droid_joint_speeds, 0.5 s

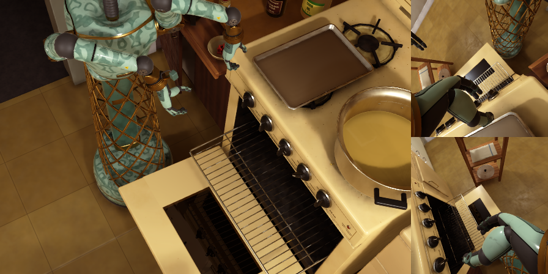R joints 140 -1 61 91 -42 -42 136, 366 135 789, -8 85 -53, 50 -42 -75, 54, tips 13 8 104, 17 75 106, 4 74 105. L joints 156 -19 -62 121 -140 59 32, 255 368 776, -8 66 -75, -35 69 64, 42, tips 13 -15 104, 17 -71 105, 4 -69 105. Torso joints 730. Camera 1214 -192 2097, -46 22 -86, 36 93 4

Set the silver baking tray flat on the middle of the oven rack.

[-0.19, -0.23, -0.28, 0.10, 0.15, 0.84, 0.65, 0.43, 0.000, -0.006, 0.001, 0.000, -0.012, -0.003, 0.000, -0.009, 0.000, -0.22, 0.17, 0.42, 0.25, 0.09, -0.86, -0.67, 0.61, 0.000, -0.013, 0.001, 0.000, 0.022, 0.001, 0.000, 0.013, 0.000, 0.000]
